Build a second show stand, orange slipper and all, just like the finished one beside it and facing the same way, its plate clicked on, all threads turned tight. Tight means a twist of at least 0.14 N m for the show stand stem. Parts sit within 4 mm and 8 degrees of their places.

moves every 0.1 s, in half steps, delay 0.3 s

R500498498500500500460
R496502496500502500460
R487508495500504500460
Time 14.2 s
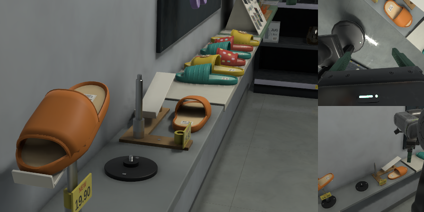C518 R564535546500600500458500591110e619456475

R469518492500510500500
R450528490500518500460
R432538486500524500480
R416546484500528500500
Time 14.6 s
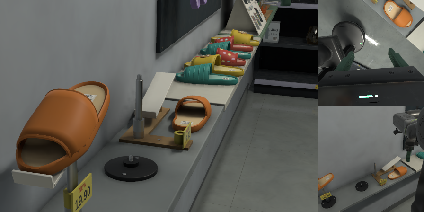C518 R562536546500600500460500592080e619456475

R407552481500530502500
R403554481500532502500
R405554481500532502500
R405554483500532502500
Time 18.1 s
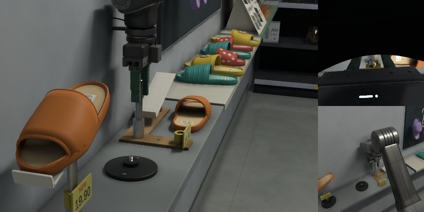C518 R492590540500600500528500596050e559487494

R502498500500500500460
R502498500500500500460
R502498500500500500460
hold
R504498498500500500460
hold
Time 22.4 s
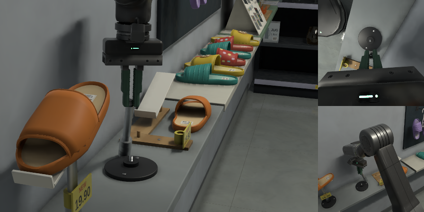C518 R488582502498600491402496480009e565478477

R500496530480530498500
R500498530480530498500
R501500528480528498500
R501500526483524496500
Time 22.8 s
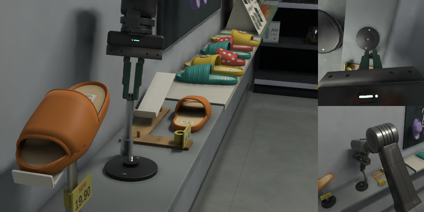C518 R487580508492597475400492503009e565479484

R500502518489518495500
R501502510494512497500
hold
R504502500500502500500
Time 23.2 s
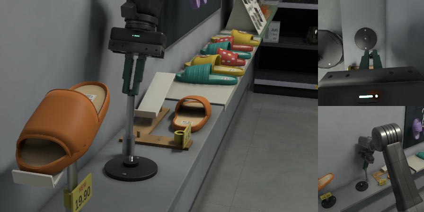C518 R487580514487592464403495522009e564482492

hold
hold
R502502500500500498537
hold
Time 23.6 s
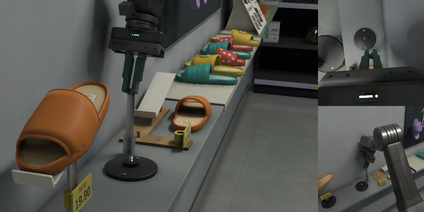C518 R487580516486591461404497529009e564482493

hold
hold
hold
hold
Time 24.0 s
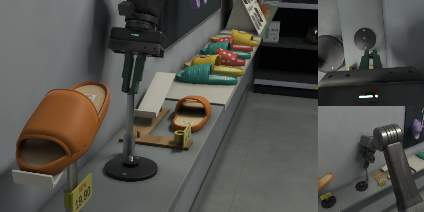C518 R486580516486591460404498529017e564483493

hold
hold
R502506500508500499500
R502514502516500496500
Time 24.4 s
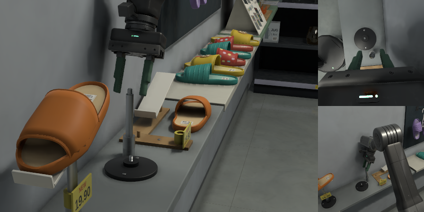C518 R487580516486591461404498529046e564483493

R502520502523500493500
R502526504529500491500
R501528506531500488500
R501530506531500488500
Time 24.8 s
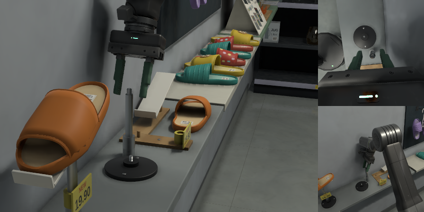C518 R487582516488593466404498529046e563483492

R500526504529500491500
R502522502525500493500
R502516502516500496500
R502510502
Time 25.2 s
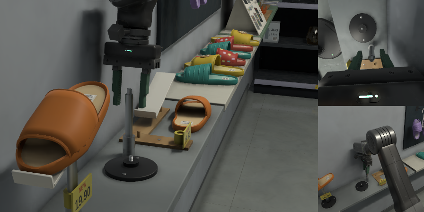C518 R486589518496599488404500529046e560484486

hold
R502500500
R502498498500500500460
R502498498500500500460
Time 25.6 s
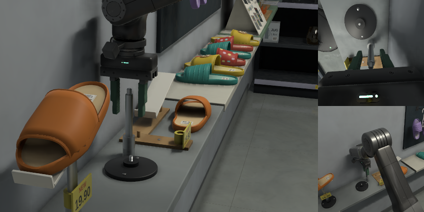C518 R486593518500600500404500529046e557485483

R502498500500500500460
R504498500500500500460
R504498500500500500477
hold
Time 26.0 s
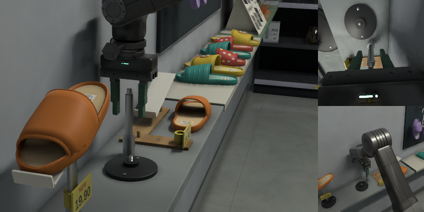C518 R486593518500600500404500529046e557486483

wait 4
R502488498
R502478498
R503466492502494502500
R504458483500484502500
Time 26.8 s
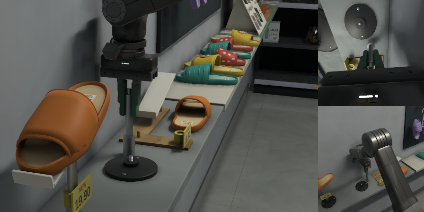C518 R486593518500600500404500529015e557486483

R506460467500472500500
R507468453500458498500
R509476441500450500500
R509480441500448500500
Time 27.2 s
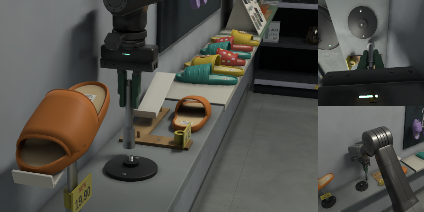C518 R486587516500600500403500523015e560483482

R508488449500454500500
R506498461498466500500
R506506479498480500500
R505512489500492500500
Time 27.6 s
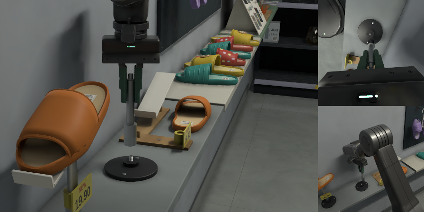C518 R488581505500600500401500487015e564478475

R504508496500498500500
hold
hold
hold
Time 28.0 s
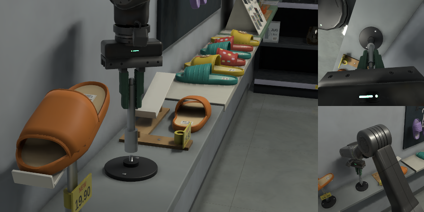C518 R488583499500600500405500470015e564478473

R502502500
R502508502498500500500
R502512502
R502510500
R504510498
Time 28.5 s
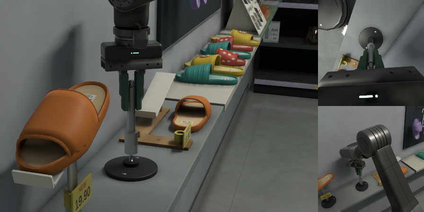C518 R488583499501600500405500470015e564478473

R504508500500506500500
R502504500500540500500
R502502502500576500500
R502502502500600500500
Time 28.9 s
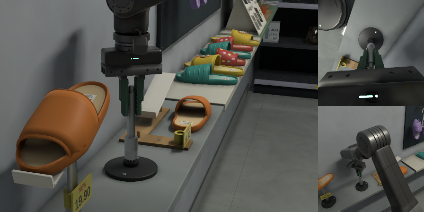C518 R488586499500600499405500470015e563479474

R502502502500612500500
R504502500500616500500
R504502500500616500500
R504502500500616500500
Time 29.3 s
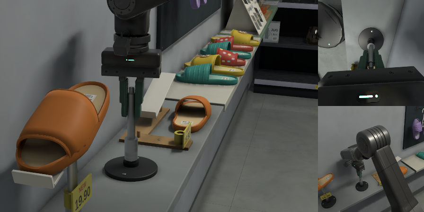C518 R488587499500600499402500519015e563479474

R504502500500616500500
R504502500500618500500
R506502499500618500500
R506502499500616500500
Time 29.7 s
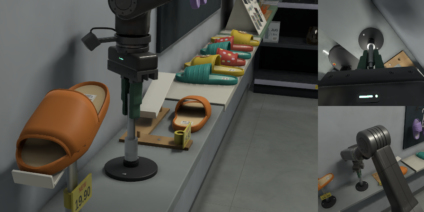C518 R488587499499600499453500588015e563479473

R504502500500616500500
R504502498500618500500
R504502498500618500500
R504502498500616500500
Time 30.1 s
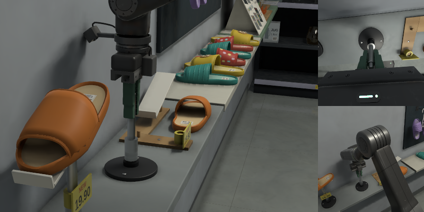C518 R488587499499600500539500592015e563479473

R504502498500616500500
R504502498500616500500
R502502498500616500500
R502502498500612500500
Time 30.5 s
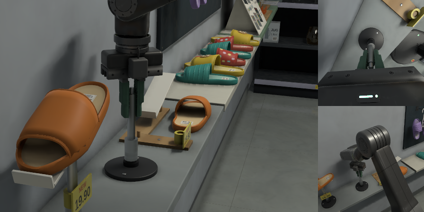C518 R488587499500600501593500538015e563479473

R502502498500600500500
R502502498500562500500
R502502498500522500500
hold
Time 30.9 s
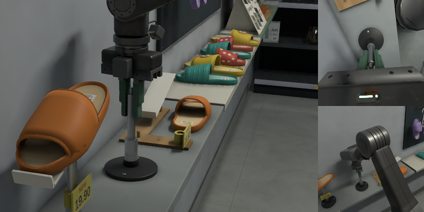C518 R488587499501600501583500444015e562479473

hold
R502504498500500500517
hold
hold
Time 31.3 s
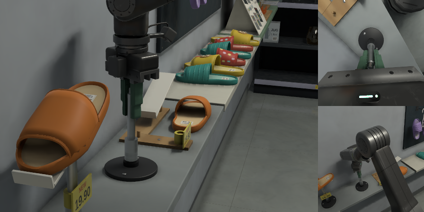C518 R488587499501600501565500424015e562479473

hold
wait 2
R502496500500480500500
R502496500500442500500
R504498500500410500500
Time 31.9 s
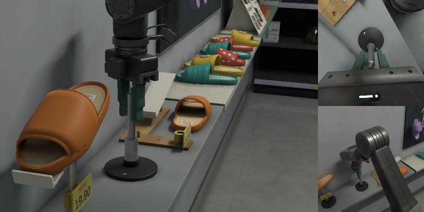C518 R488588499501600501565500424032e562480473

R504498498498394500500
R502498498498386498500
R502498500500384500500
R504498500500386500500
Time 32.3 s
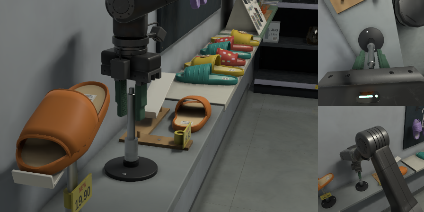C518 R488588499501600501589500455032e562480473

R504496500498386500500
R502498500498384498500
R502500500500384498500
R502500498500384500500
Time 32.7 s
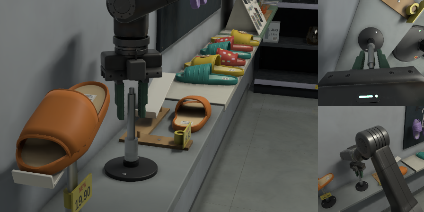C518 R488587499501600501592499540032e562479473

R504498498498384500500
R504496500498386500500
R502498500500386500500
R502498500500384500500
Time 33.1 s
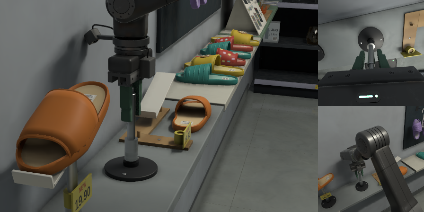C518 R488588499501600501526499597032e562480473

R502498500500384500500
R502498500500384500500
R504498500500384500500
R504498500498388500500
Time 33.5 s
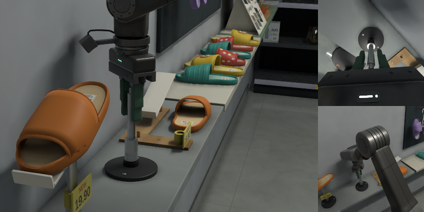C518 R488587499501600500441500581032e562479473

R502498500498392502500
R502498498500420502468
R502498498500464500500
R502498500500490500500
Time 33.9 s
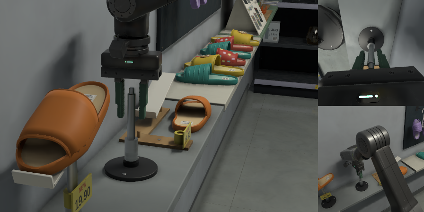C518 R489587499501600500400501506032e562479473

hold
hold
hold
R504498500500522500500
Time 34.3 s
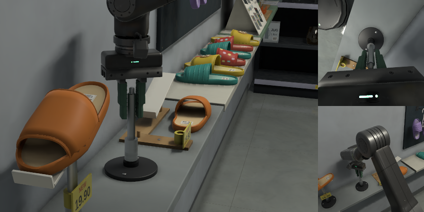C518 R488587499500600500405500469015e562479473

R504498500500560500500
R502498500500590500500
R502498500500606500500
R502498498500614500500
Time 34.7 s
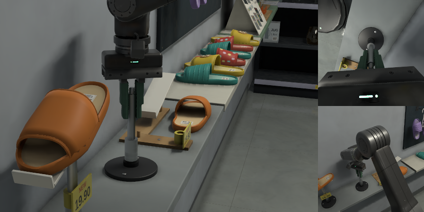C518 R488587499500600500402500482015e563479473

R502498498500616500500
R502498500500616500500
R502498500500614500500
R502498500500614500500
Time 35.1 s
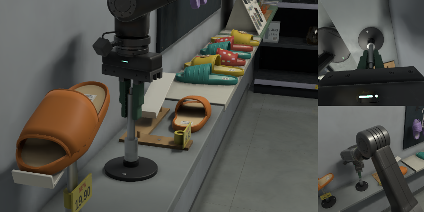C518 R488588499500600500420500560015e563479473

R502498500500616500500
R502498500500616500500
R502498500500616500500
R502498500500616500500
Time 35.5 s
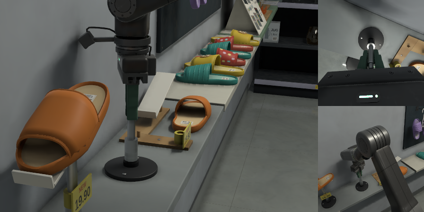C518 R488588499500600500496500600015e563479473

R502498500500616500500
R502498500500616500500
R502498500500616500500
R502498500500614500500
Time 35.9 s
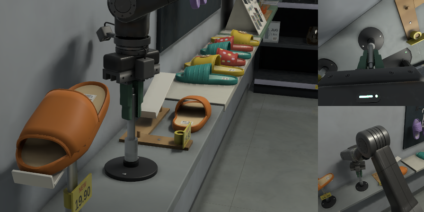C518 R488588499500600500575500566015e563479473

R504498500500614500500
R504498500500614500500
R504498500500608500500
R504498500500580500500
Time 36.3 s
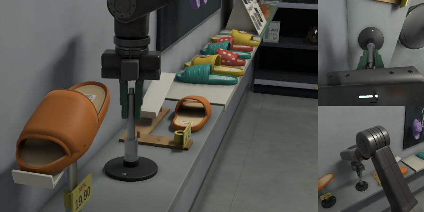C518 R488588499500600500599500483015e562479473

R504498500500538500500
hold
hold
R502498500500500500517
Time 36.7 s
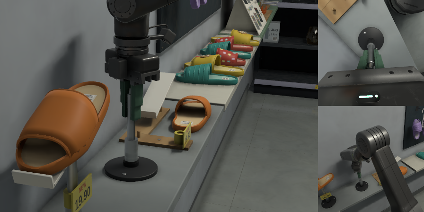C518 R488588499500600500566500425015e562479473

hold
hold
hold
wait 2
R504498498500494500500
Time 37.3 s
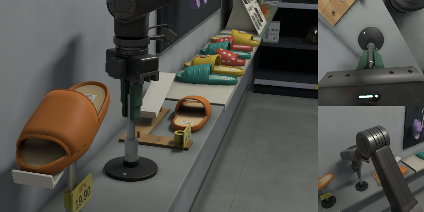C518 R488588499500600500564500423025e562479473

R504498498500460500500
R502498500500422500500
R502498500500400500500
R502498500500390500500
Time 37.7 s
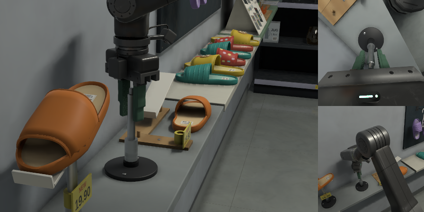C518 R488588499500600500569500428032e562479473

R502498500500386500500
R502498500500384500500
R504498498500384500500
R504498498500386500500
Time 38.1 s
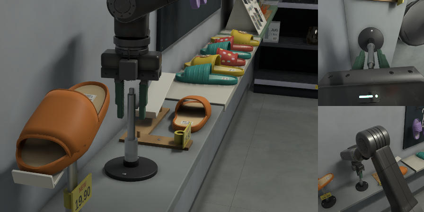C518 R488588499500600500600500497032e562479473

R502498500500386500500
R502498500500384500500
R502498500500384500500
R502498500500384500500
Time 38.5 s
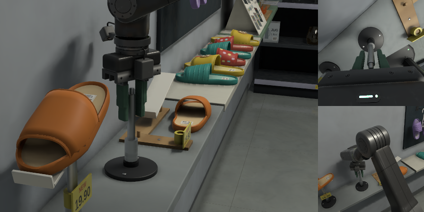C518 R488588499500600500565500576032e563479473

R502498500500384500500
R504498498500386500500
R504498498500386500500
R502498500500384500500
